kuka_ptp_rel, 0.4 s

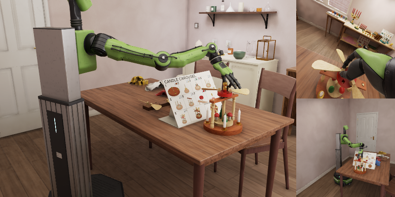R joints 53 56 41 -87 74, 445 -752 254, 16 -3 -99, -42 -91 -4, 54, tips 20 38 124, 23 60 125, 4 153 102, -18 144 98. Torso joints 698. Base. Camera -1091 -1284 672, 78 55 -30, 57 -82 -2

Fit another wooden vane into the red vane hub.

PTP_REL {A1 -1.22, A2 -0.19, A3 -0.01, A4 0.48, A5 3.14}
GRIP(38.9)
